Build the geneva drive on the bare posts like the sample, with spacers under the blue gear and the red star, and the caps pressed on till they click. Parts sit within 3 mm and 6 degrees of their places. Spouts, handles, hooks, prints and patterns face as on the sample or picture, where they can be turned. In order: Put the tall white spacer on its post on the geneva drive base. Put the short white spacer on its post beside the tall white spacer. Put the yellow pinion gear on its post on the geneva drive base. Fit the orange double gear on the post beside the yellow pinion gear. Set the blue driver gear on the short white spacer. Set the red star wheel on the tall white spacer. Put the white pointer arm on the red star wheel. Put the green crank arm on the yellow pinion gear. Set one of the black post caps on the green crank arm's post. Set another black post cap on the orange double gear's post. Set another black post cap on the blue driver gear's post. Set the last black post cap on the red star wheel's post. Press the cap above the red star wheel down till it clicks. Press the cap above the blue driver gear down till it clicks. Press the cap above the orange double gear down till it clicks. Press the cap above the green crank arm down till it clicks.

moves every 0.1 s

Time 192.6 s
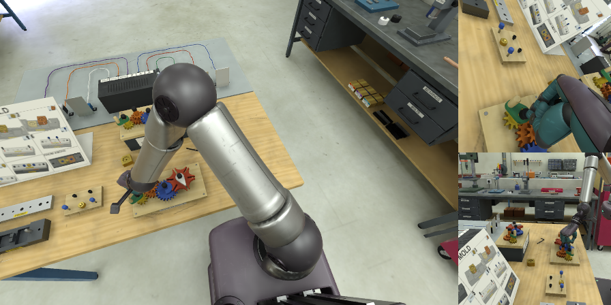C558 R413686323498600501413498549000t521544581i518541622m506543575r490540566l477539560e484559313

hold
Ri498508503
Ri498510504
Ri498511504
R508514496i498512504
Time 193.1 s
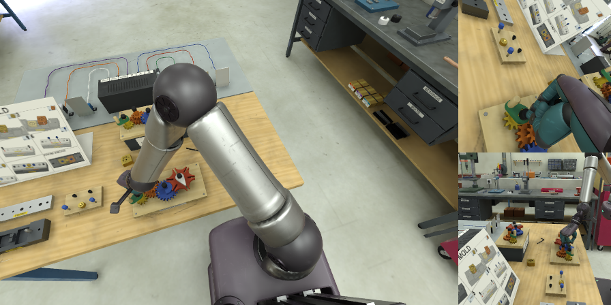C558 R412686323498600501413498549000t521544580i519541622m506543575r490540566l477539560e484559313

R507510496i498513505
R507500496i497513505
R507488497498499499500i497513505
R505481499495499502500
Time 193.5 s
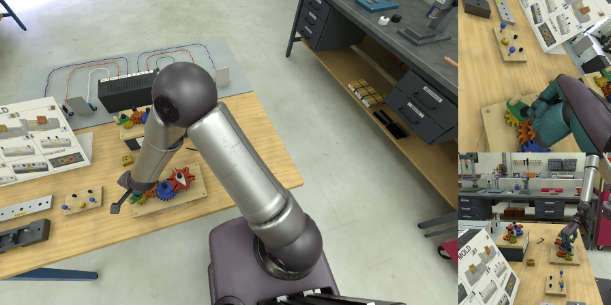C558 R414684322500600499413500549000t521544581i517549625m506543575r490540566l477539560e485557311

R502479502490499506500i499508502
R502484502485498508500i500497499
R501492502482497510500i501494498
R500497502480497510500
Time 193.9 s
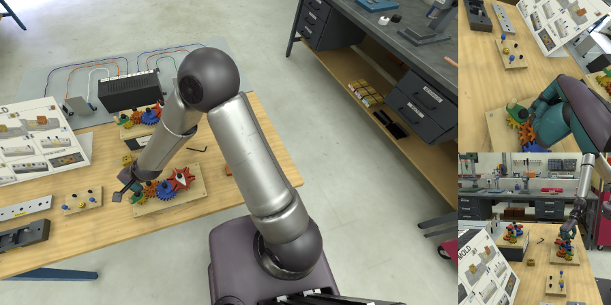C558 R414679322493599485412501547000t521544581i517549625m506543575r490540566l477539560e495557320

R500499503480497511500
R500499503480497511500
R500500502480497511500i500502501
R500499502483498509500
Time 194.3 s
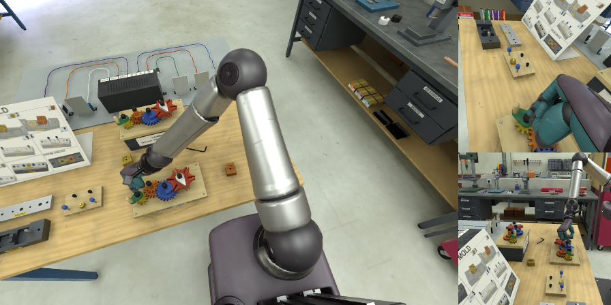C558 R414679322482591463410500543000t521544581i518546624m506543575r490540566l477539560e510569338

R500500502488499507500
R500499501493499504500
hold
R501499499
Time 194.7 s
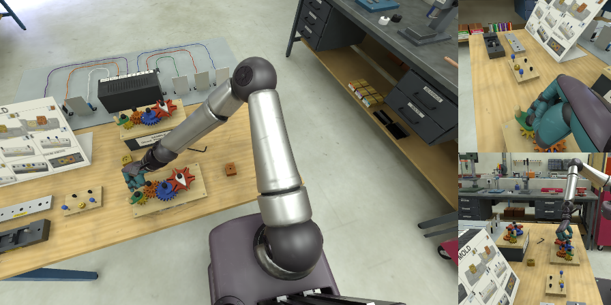C558 R413679322478585452409500542000t521544581i518547624m506543575r490540566l477539560e515577344

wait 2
Ri500501500
Rt499500510i498511503
Rt497490531i497530504
Rt495465542i497548501l501500500
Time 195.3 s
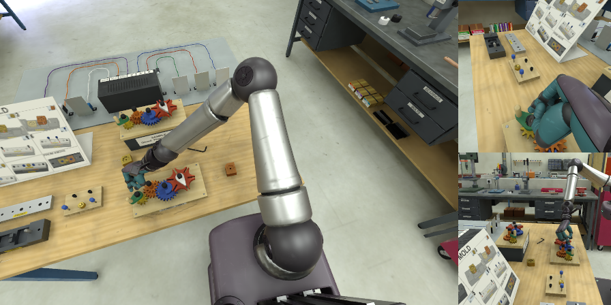C558 R413679322478585452409500542000t520543593i516558627m506543575r490540566l477539560e516577345

Rt495447530i499545497
Rt497459513i500533495
Rt499476500
Rt500490498
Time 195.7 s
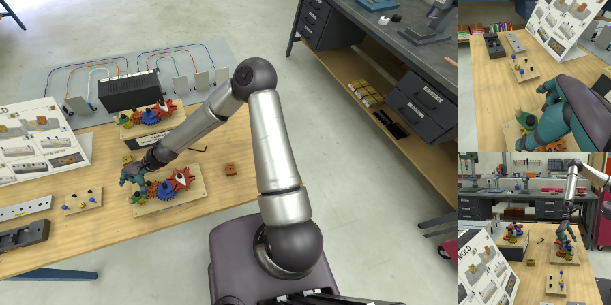C558 R413679322478585452409500542065t515493624i515603625m506543575r490540566l478538560e516577345

hold
hold
R501501499t500510501i500494501
R501502499t500517501i500488501
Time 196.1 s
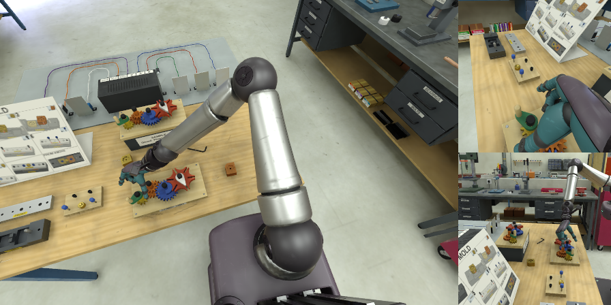C558 R413679322478585452409500542068t515490623i515603625m506543575r490540566l478539560e516577345

R501506499t499516501i500488501
R502510499t499513500i500492499
R502514499t500515500i500491499
R501516499t500514500i500489500
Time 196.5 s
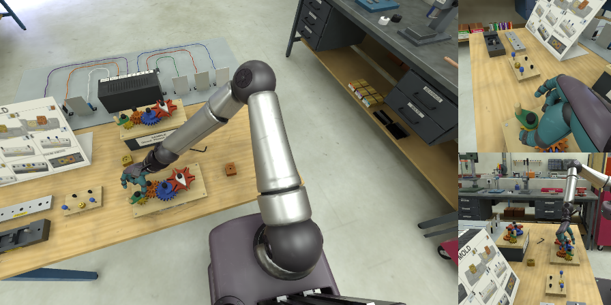C558 R413682322478585452409500542040t515510624i515588625m506543575r490540566l478539560e516580346

R501516499t500512500i500488500
R501514499t500509500i500488500
R501510499t500499500i500495500
R501506499t501507499i501491499m500500498r500501499l501501499
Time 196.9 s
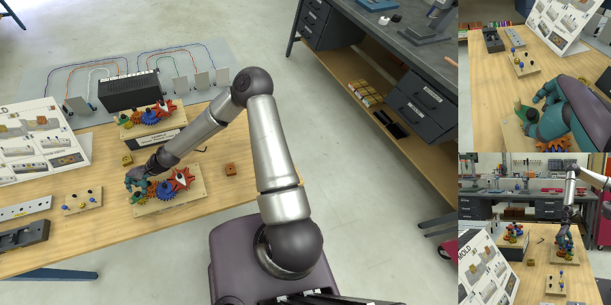C558 R413687322478585452409500542022t515522624i515574625m506543575r490540566l478539560e515586348

Rt500502500i500495500m500500499r500501500l501501500
Rt501509498i501490498r500500499l501500499
Rt502521494i503478494m500500497r500500497l500500498
Rt500505499i500495499m500501500r500499500l500499500
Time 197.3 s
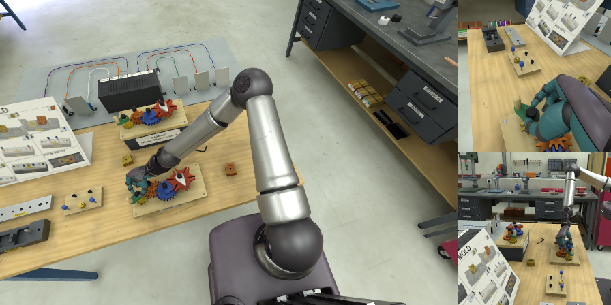C558 R413688322478585452409500542007t516531622i517562623m506543573r490540565l479539558e515586349

Rt499493502i498507502m500500501r500500501l500500501
Rt499491502i498509502m500500502r500500502
Rt500499501i500500501
Rt501509498i501491498m500500498r500500498l500501498
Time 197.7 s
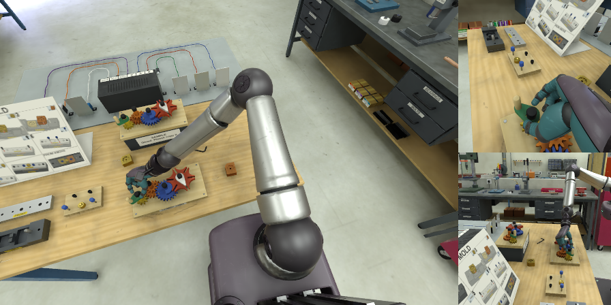C558 R413688322478585452409500542016t515525624i515569626m506543574r490540566l479539559e515586349

Rt500506500i500495500m500500501r500500501l501500500
Rt500503500i500497500r500500501l500500501
Rt500499500i499500500m500500501r500500501
Rt500504499i501495499m500500498r500500498l500500499
Rt500509497i501491497m500500497r500500497l501500497
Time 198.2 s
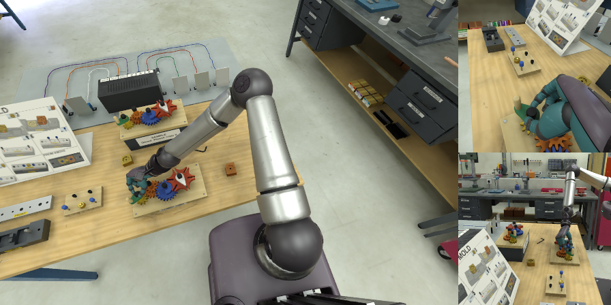C558 R413688322478585452409500542007t516531624i516563625m506543573r490540565l479539559e515586349

Rt501510497i502490497m500500497r500500497
Rt501511498i502489497m500500497r500500497l501500497
Rt501510498m500500497r500500497
Ri501490497m500500497r500500497l500500498
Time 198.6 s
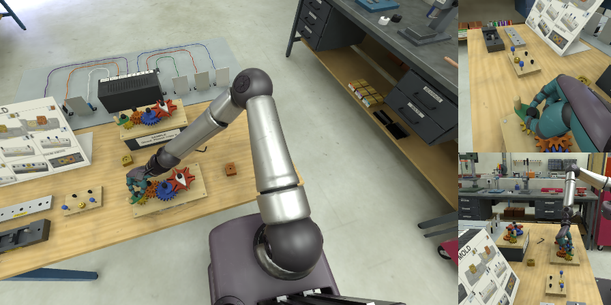C558 R413688322478585452409500542006t516532624i516562625m507543569r490540561l479539555e515586349

R501498499t501511497m500500497r500500497l500500498
Rm500500497l500501498
R501498499m500500497r500501497l500501498
hold
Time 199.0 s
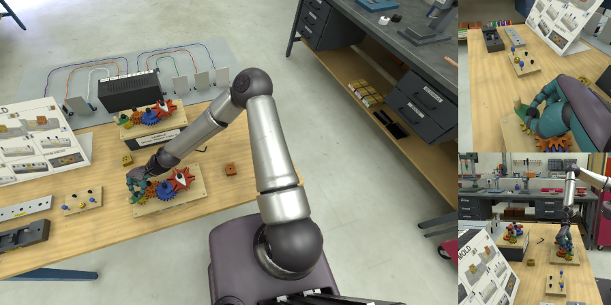C558 R413688322478585452409500542006t516532624i516562625m507543565r490540558l479540553e515586349

Rm500501498l500501498
Rm500501498r499501499
hold
Rt501508498i501492498
Rt500503499i500497499r501500500
Rt500499500i500501500m500500501
R501495500t500497500i500503500
R502490501499500501500t500495500i500505500
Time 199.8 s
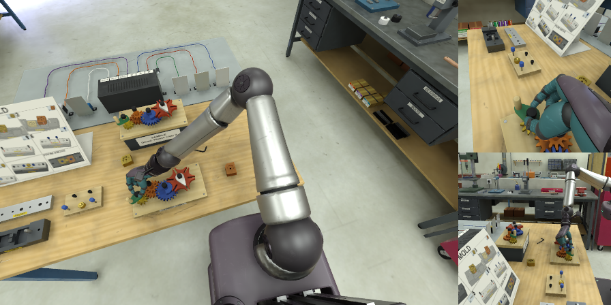C558 R413687322478585452409500542009t515530624i515564625m507544564r491541557l478541551e515586348

R507487507497500502500
R513488515494500503500t500497500m500500502r499499502l500499502
R520493525491500504500t500498500m500499506r499499504l500498505
R524498530489500505500t500498500i500501500m500500506
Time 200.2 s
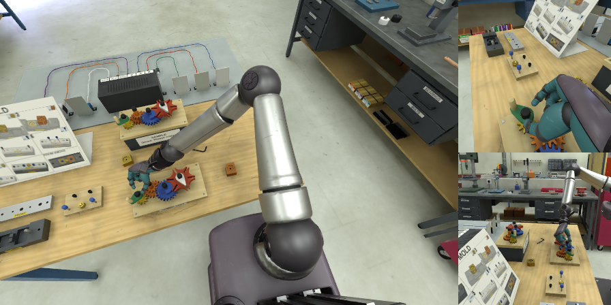C558 R416684326476582448409500542015t515526624i515568625m507544567r490540559l478540553e521586350

R522506526490500505500m500500503r500500506
R516512519492500504500m500500502l501500502e520523509
R509513509m499500502
R504511503r500500502l500500502
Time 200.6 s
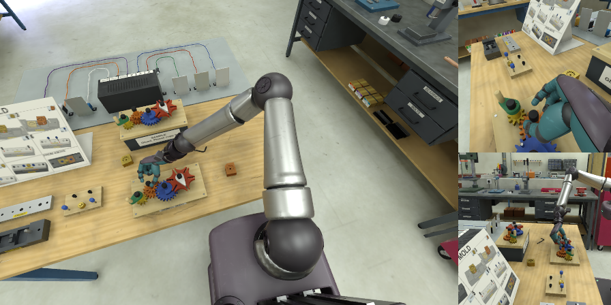C558 R421687333472575440409500542017t515525624i515569625m507544571r490540564l479539557e529593353

Rm500500502l500500502
Rm500500502
R501500500m500500502
Rm500500502
hold
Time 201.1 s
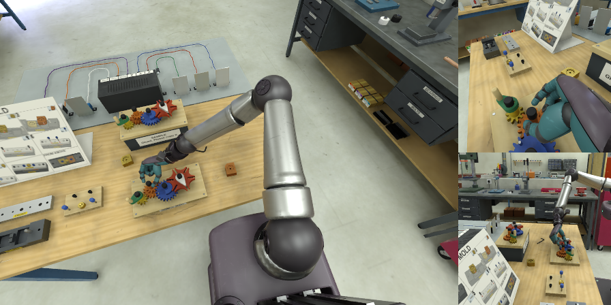C558 R422688333472574439409500542017t515525624i515569625m506543574r490540566l478539559e529595353

hold
Rt500504500i500496500
hold
Ri500496500
Rt500503500i500496500
Rt500503500i500496500
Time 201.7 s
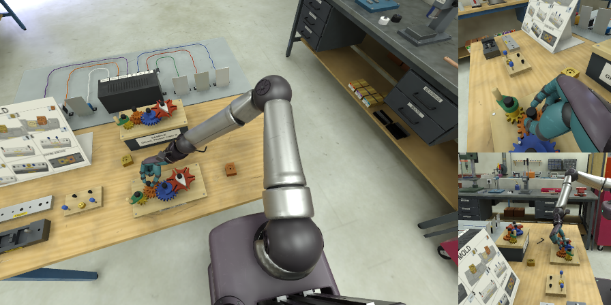C558 R422688333472574439409500542009t515529624i515564625m506543574r490540566l478539559e529595353

Rt500503500i500496500
Rt500503500
Rt500501500i500497499
Rt500506498i501492497m500500498r500500498l500500499
Rt501511497i502488496m500500497r500500497l501500497
Ri502488496m500500497
Rt501511497m500500497r500500497l501501497
R502498499m500500497r500500497
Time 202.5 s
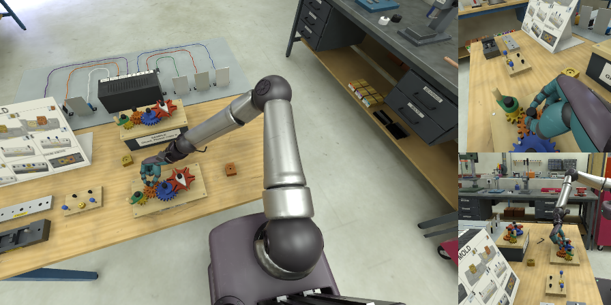C558 R422688333472574439409500542006t515531624i516561625m506544571r490540562l479539556e529595353

Rm500500497l500500498
R501497499m500500497r500500497l500500498
hold
Rm500500497r500501497l500501498
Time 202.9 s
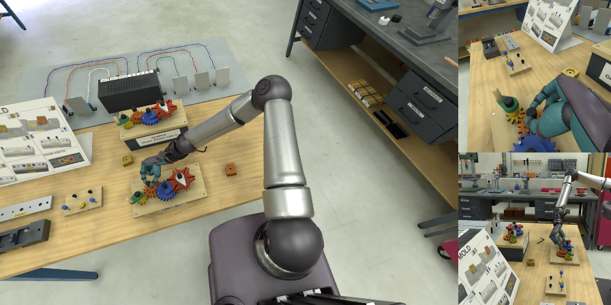C558 R422688333472574439409500542006t515532624i516561625m507544567r490540559l479540553e530594353

hold
Rt502511497m500500497l500501498
Rm500500497r499501499l500501499
Rt501508498i501491498m500500499
Rt500503499i500497499m500500501r500501500
Rt500499500i500501500m500500502r501499501l500499501
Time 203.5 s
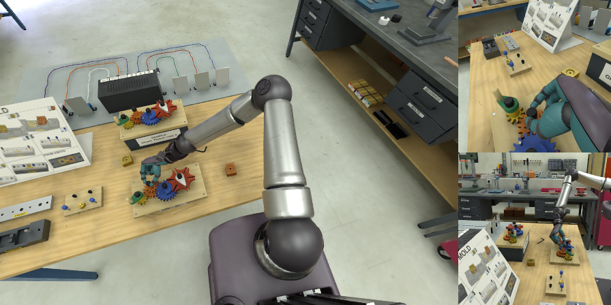C558 R422688333472574439409500542007t514531624i515562625m507544564r490542557l478541551e529594353

R502494499t500497500i500503500
R502488499t500495500i500505500
R505481499t501494500i500505500m500500504r500499502l501499502
R510478499t501496500m500500505r499501505l501498503
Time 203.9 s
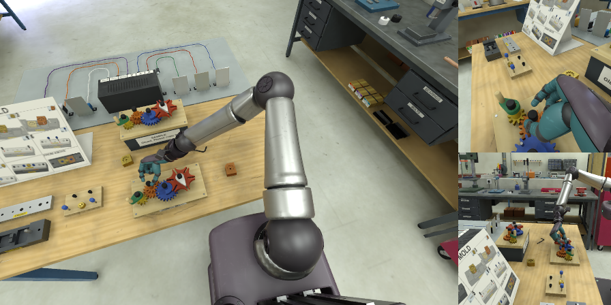C558 R422684333472574439409500542015t514525624i515568625m507544567r491540559l479540553e530592352

R523482497r499501505l501499505
R535490495i500501500m499501503r500499503
R541499494m499500502r500499503l500500503
R538505494m500500502r500500502
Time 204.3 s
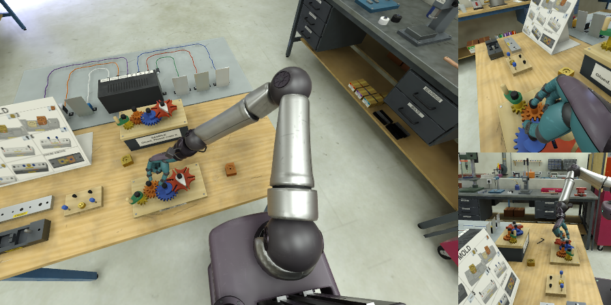C558 R433681332472575440409500542017t515525624i515569625m506544571r490540564l479539558e539587351

R526513496m500500502r500500502l500500502
R514519497m500500502r500500502
R506519499m500500502
R502515499
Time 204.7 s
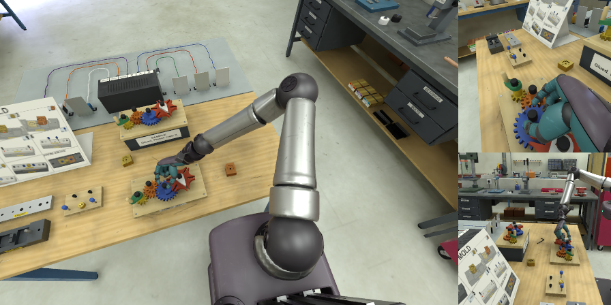C558 R438687331472574439409500542017t515525624i515570625m506544573r490540566l479539559e545592352

hold
R501504499
hold
hold
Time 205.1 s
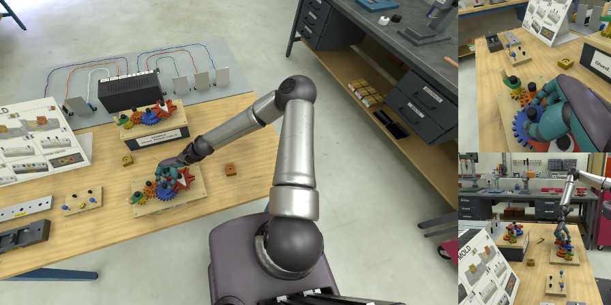C558 R438688331472574439409500542017t515525624i515570625m506544574r490540566l479539559e545594352

R501499499
hold
hold
hold
R501498500
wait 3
Rt500504500i500495500
hold
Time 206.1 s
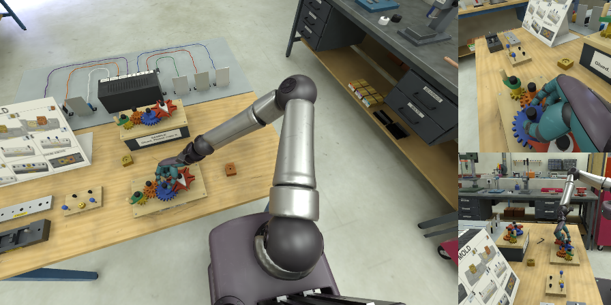C558 R438688331472574439409500542016t515525624i515569625m506544574r490540566l479539559e545594352

Ri500495500
Rt500503501i500495500
Ri500495500
Rt500504500i500495500
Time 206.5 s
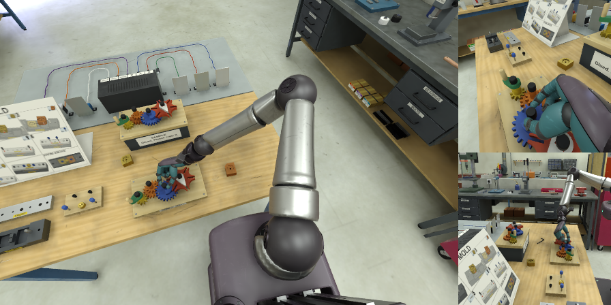C558 R438688331472574439409500542009t515529625i515563626m506544574r490540566l479539559e545594352

Rt500506500i500500499
Rt500502499i500497499
Rt500506498i501492498m500500499r500501499l500500499
Rt501511496i502486496m500500497r500500497l501500497
Rt501513496i502484495
Rm500500497r500500497l501501497
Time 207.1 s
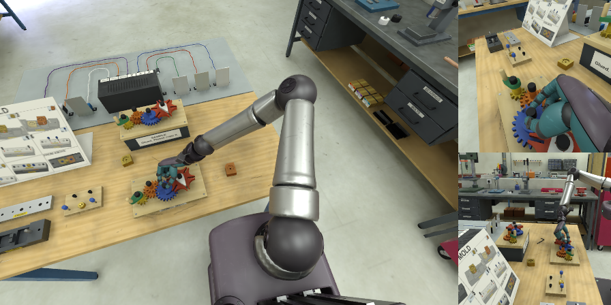C558 R438688331472574439409500542006t515532624i515561626m506544571r490540563l479539557e545594352

Ri502486495m500500497r500500497l501500497
R501498499m500500497r500500497l500500498
Rm500500497r500500497l500500498
hold
R501498499i502486496m500500497r500501497l500501498
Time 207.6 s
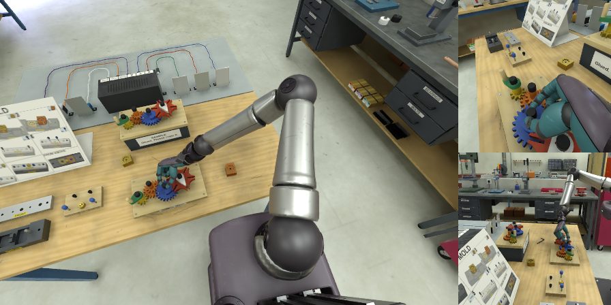C558 R438688331472574439409500542006t515532624i515561625m507544568r491540560l479540554e545594352

hold
Rt502513496m500500497l500501498
Rm500500497r499501499
hold
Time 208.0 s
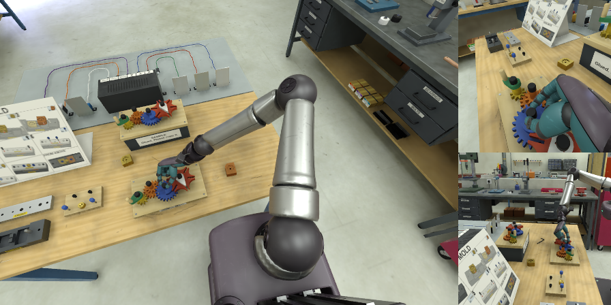C558 R438688331472574439409500542006t515532624i515561626m507544563r490541557l479541551e545593352

Rt501507498i501493498m500501500
R501499499t500499500i500499500m500500502r501499500l500500501
R502496499t500498500i500502500
R502491499t500496500i499504500
R506487503t501493500i500508499m500500502r500500502l500500502
R513487509t501495500m500499505r499500504l500499504
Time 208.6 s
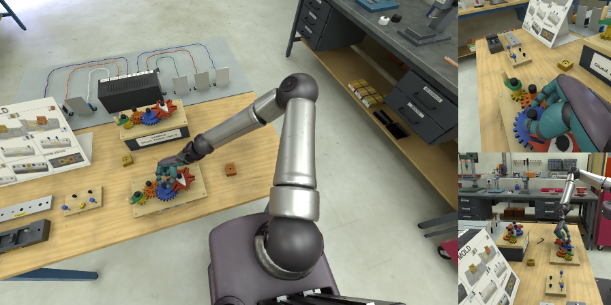C558 R438686331472574439409500542013t514527624i515566626m507544566r491540558l478541553e545591352

R523490517i500504499m500500504r499499504
R533495524m499501504r499500505l500500503
R534501525i500499500m499500505r500500504l500500502
R528508520m500499504r500501503
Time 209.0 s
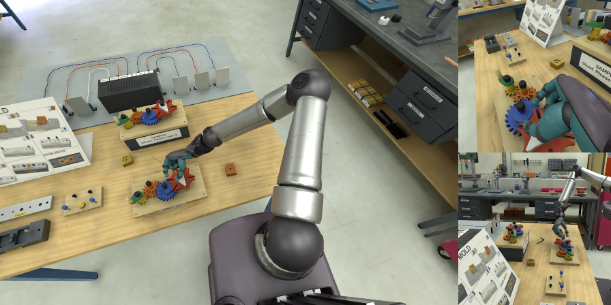C558 R447684338472574440409500542018t515524624i515570625m506544571r490540564l478540557e552588349

R518512512r500500502l500500502
R509512506m500500501
R504509502r500500501l501500501
R501505499
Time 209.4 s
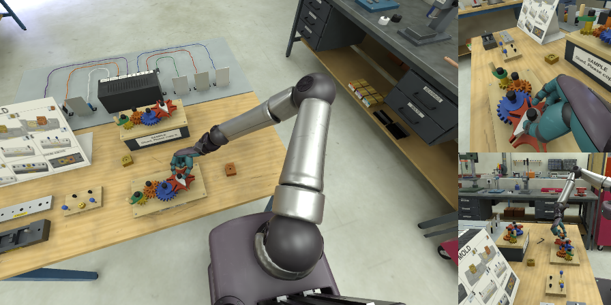C558 R451688342472574439409500542017t515524624i515570625m506543574r490540566l478540559e554591350

hold
Rl500499501
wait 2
Rt500505500i500496500
hold
